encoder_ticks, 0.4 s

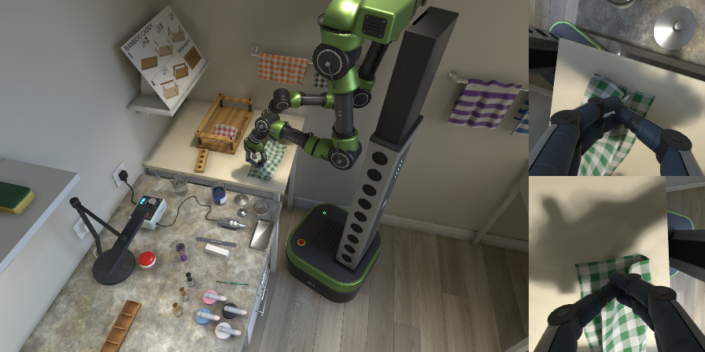R joints -42 4 91 -14 -68 -153, 417 62 76, -15 -7 -99, -94 -29 17, 0, tips 0 -5 146, 12 0 147, -12 6 147. L joints 5 -20 115 -17 -69 -150, 358 267 83, -15 -6 -99, 83 54 -16, 0, tips 0 7 144, 12 -4 146, -12 -3 146. Torso joints 745. Base. Camera -340 1166 1219, 41 -55 -73, -80 -60 0
1567,2097,3081,1887,1276,305,0,0,-5,146,12,0,147,-12,6,147,2103,1821,3357,1860,1267,344,0,0,7,144,12,-4,146,-12,-3,146,745,0,0,2048

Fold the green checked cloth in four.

1589,2160,2949,1913,1302,288,0,0,9,139,12,-10,142,-12,-6,142,2125,1896,3239,1881,1267,322,0,0,-3,140,12,4,142,-12,6,142,745,0,0,2048
